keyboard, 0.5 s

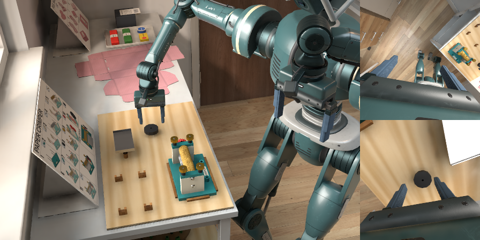R -146 991 1384, 1 100 -1, -100 1 -4, 71. L 239 587 789, 0 100 0, -66 0 75, 110. Base. Camera 1065, -2 58 81, 100 4 0

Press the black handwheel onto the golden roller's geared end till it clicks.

R> a4 f8 w4 i3 e1 j1
